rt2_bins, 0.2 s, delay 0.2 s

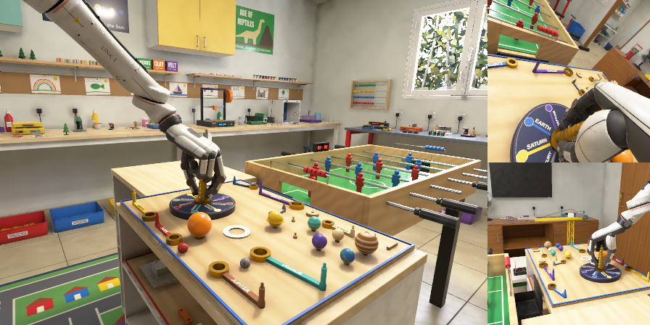R 659 56 844, 1 1 -100, 72 -70 0, 17, tips 21 47 176, 34 85 178, 9 87 178, -14 57 86, -30 58 78. Base. Camera 292 -677 1101, 56 80 -21, 82 -57 2

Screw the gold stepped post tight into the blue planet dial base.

0 129 128 128 129 128 52 250 128 128 128 128 128 128 128 128 128 127 129 126 128 129 126 128 128 128
